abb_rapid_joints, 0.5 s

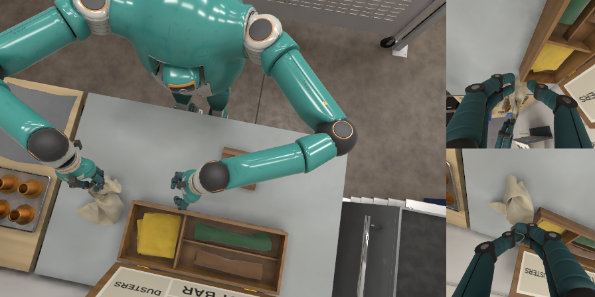R joints 98 64 -64 107 84 -88 -51, 521 -170 1064, 34 2 -94, -41 90 -13, 0, tips 0 -6 146, 12 -1 144, -12 5 148. L joints 96 66 -72 111 -84 57 78, 494 71 1033, 25 -47 -84, 96 24 16, 20, tips 0 19 145, 12 -18 147, -12 -18 147. Torso joints 469. Base. Camera 462 205 1804, -16 -3 -99, -20 98 0
T_ROB_R: MoveAbsJ [97.7,64.3,-64.2,107.2,84.1,-88.2,-50.5], vmax, fine, tool0;
T_ROB_R: g_MoveTo 0.0;
T_ROB_R: Set_thumb [0.0,-6.1,145.6];
T_ROB_R: Set_index [11.5,-1.3,144.2];
T_ROB_R: Set_middle [-11.5,5.0,147.7];
T_ROB_L: MoveAbsJ [96.4,66.4,-72.2,111.1,-83.6,56.7,78.1], vmax, fine, tool0;
T_ROB_L: g_MoveTo 19.8;
T_ROB_L: Set_thumb [0.0,19.2,145.4];
T_ROB_L: Set_index [11.5,-17.6,146.6];
T_ROB_L: Set_middle [-11.5,-17.8,146.5];
Set_torso [468.9];
Set_base [0.0,0.0,0.0];

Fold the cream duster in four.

T_ROB_R: MoveAbsJ [102.4,63.9,-61.2,102.0,93.6,-95.2,-71.5], vmax, fine, tool0;
T_ROB_R: Set_thumb [0.0,20.2,129.3];
T_ROB_R: Set_index [11.5,-14.9,136.6];
T_ROB_R: Set_middle [-11.5,-18.9,135.0];
T_ROB_L: MoveAbsJ [91.8,69.8,-70.0,117.4,-84.9,47.7,83.4], vmax, fine, tool0;
T_ROB_L: g_MoveTo 19.5;
T_ROB_L: Set_thumb [0.0,18.8,145.6];
T_ROB_L: Set_index [11.5,-18.0,146.7];
T_ROB_L: Set_middle [-11.5,-17.1,146.4];
Set_base [0.1,0.0,0.0];
